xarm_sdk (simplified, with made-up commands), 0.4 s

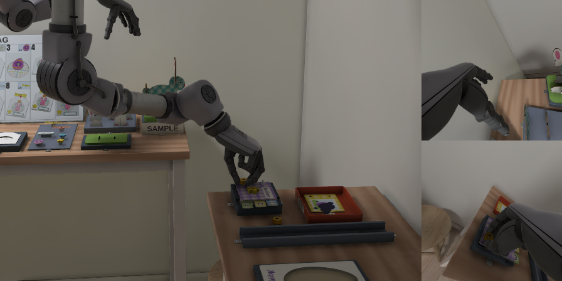R 382 -329 50, 0 1 -100, 74 -67 -1, 12, tips 15 34 124, 22 63 125, 5 59 124, -12 42 56, -28 40 51. L 592 425 282, 0 0 -100, -100 0 0, 96, tips 15 12 123, 26 -105 124, 5 -106 125, -16 -106 122, -40 -102 103. Base. Camera -656 -1325 609, 65 69 -31, 73 -68 0
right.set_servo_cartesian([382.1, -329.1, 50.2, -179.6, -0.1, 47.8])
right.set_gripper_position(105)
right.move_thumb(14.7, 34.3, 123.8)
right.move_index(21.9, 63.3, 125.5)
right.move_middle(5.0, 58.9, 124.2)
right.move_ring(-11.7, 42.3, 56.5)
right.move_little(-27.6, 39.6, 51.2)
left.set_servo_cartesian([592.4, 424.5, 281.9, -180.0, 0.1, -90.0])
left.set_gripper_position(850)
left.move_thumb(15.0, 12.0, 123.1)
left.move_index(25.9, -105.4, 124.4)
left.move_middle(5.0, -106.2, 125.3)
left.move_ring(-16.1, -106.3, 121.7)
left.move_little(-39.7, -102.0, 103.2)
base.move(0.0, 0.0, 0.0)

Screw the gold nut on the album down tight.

right.set_servo_cartesian([385.3, -328.8, 50.5, -180.1, 0.1, -2.7])
right.set_gripper_position(0)
right.move_thumb(15.9, 41.9, 121.9)
right.move_index(21.4, 57.3, 124.3)
right.move_middle(5.0, 57.1, 124.1)
right.move_ring(-11.7, 42.8, 55.9)
right.move_little(-27.6, 40.6, 51.2)
left.set_servo_cartesian([592.7, 424.4, 282.0, -180.0, 0.0, -90.0])
base.move(0.0, -0.1, 0.0)
